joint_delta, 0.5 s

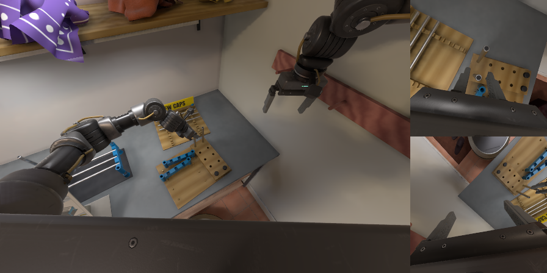R joints 130 34 -119 115 -71 26 167, 495 -254 440, 0 0 -100, 0 100 0, 110. L joints 59 25 -72 93 -61 -31 -93, 586 71 159, 32 -38 -87, -76 -65 0, 37. Torso joints 887. Base. Head 1 54. Camera 144 2 774, 57 1 -82, 2 -100 0

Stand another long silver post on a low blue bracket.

L493500497491514500486463
